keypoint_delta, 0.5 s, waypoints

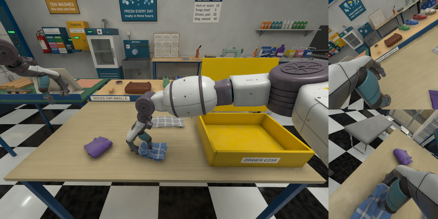R -97 491 425, 34 94 1, -94 35 -1, 30, tips 21 33 153, 33 83 155, 9 83 154. L -522 265 553, 0 100 0, 0 0 -100, 60, tips 21 -18 153, 34 -98 154, 9 -99 154. Base. Head 0 32. Camera 519, 0 52 85, 100 0 0

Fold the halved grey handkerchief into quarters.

R462451515504500499489504499t500495500i500505500m500505500 L500500500500500496500500505t500500500i500500500m500500500 B500500500 E500500
